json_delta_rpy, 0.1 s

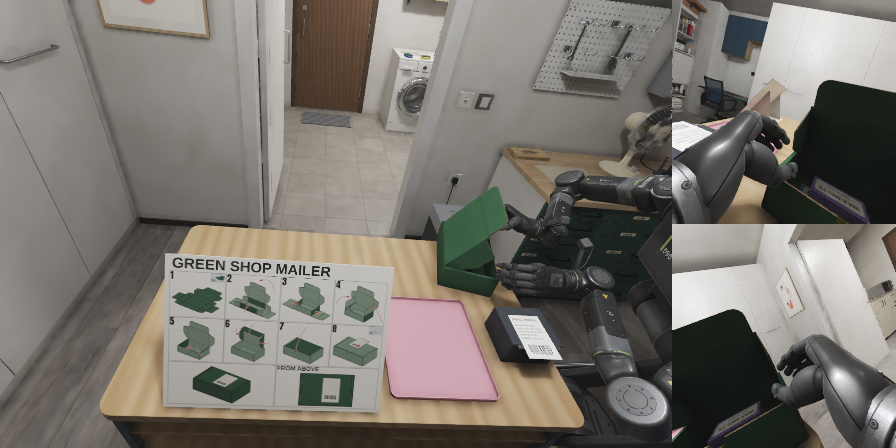R 497 -145 963, 78 59 -21, 61 -63 47, 20, tips 15 29 125, 21 65 125, 4 64 125, -12 65 122, -28 67 110. L 482 77 971, 88 -31 -36, -46 -76 -46, 30, tips 15 -24 125, 21 -69 126, 4 -69 125, -12 -70 121, -27 -71 109. Base. Camera 804 836 1564, 15 -78 -61, -96 -27 10

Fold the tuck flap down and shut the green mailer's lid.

{"right": {"position": {"x": 3.8, "y": -10.2, "z": 3.6}, "rotation": {"roll": -1.1, "pitch": 1.9, "yaw": 2.7}}, "left": {"position": {"x": -6.3, "y": -6.1, "z": 13.5}, "rotation": {"roll": 3.2, "pitch": -0.3, "yaw": -0.9}}}
